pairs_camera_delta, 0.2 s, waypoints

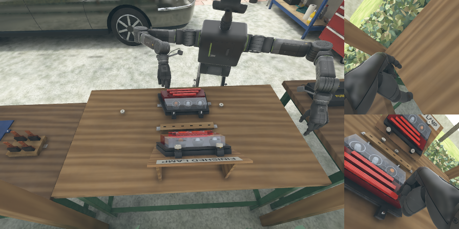R -24 -166 1009, 4 68 73, 9 72 -68, 0, tips 22 45 80, 17 48 124, 6 43 74, -10 40 66, -23 38 60. L 675 64 859, 1 63 78, 21 -76 62, 47, tips 15 -5 125, 15 -89 126, 6 -43 74, -10 -40 66, -21 -39 60. Base. Camera 783, -1 -63 -77

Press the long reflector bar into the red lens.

R: position x=+26 y=-8 z=-8 rotation rx=-3.1 ry=-6.7 rz=-11.3 thumb thumb_x=-1 thumb_y=-1 thumb_z=+0 index index_x=+0 index_y=+1 index_z=+1 middle middle_x=+0 middle_y=+0 middle_z=-1 ring ring_x=+0 ring_y=+0 ring_z=+0 little little_x=+0 little_y=+0 little_z=+0 | L: position x=+0 y=-1 z=+0 rotation rx=-0.1 ry=-0.2 rz=+0.2 thumb thumb_x=+0 thumb_y=+0 thumb_z=+0 index index_x=+0 index_y=+0 index_z=+0 middle middle_x=+0 middle_y=+0 middle_z=+0 ring ring_x=+0 ring_y=+0 ring_z=+0 little little_x=+0 little_y=+0 little_z=+0 | base forward=+0 left=+1 turn_left=+0.0
